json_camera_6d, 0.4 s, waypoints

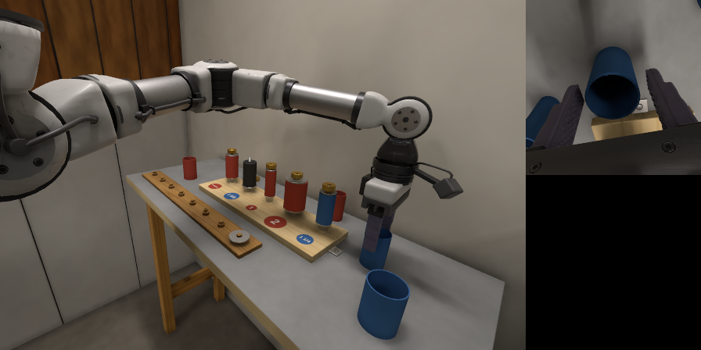R 219 117 462, -4 94 35, -69 22 -69, 61. Base. Camera 327, 4 -94 -35
{"arm": {"position": [0.219, 0.117, 0.462], "rotation": [0.721, 0.268, -0.639, -0.692, 0.225, -0.686], "gripper": 0.061}, "base": [0.000, 0.000, 0.000]}

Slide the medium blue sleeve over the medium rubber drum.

{"arm": {"position": [0.219, 0.123, 0.464], "rotation": [0.726, 0.272, -0.632, -0.687, 0.230, -0.690], "gripper": 0.039}, "base": [0.000, 0.000, 0.000]}
